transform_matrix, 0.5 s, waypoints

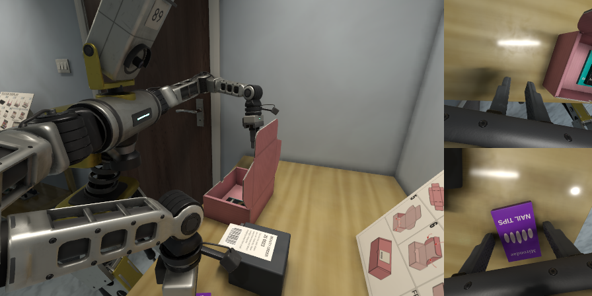R 309 -313 13, 0 0 -100, 15 -99 0, 78. L 442 276 137, 9 -18 -98, -35 -93 14, 24. Base. Camera 411 -591 436, -12 93 -34, 99 12 -1
right matrix: 0.989 0.148 0.000 0.309 0.148 -0.989 0.001 -0.313 0.000 -0.001 -1.000 0.013; gripper: 0.078
left matrix: 0.931 -0.353 0.087 0.442 -0.334 -0.926 -0.177 0.276 0.143 0.136 -0.980 0.137; gripper: 0.024
base: 0.000 0.000 0.000

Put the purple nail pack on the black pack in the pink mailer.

right matrix: 0.989 0.147 0.000 0.309 0.147 -0.989 0.000 -0.313 0.000 0.000 -1.000 0.013; gripper: 0.047
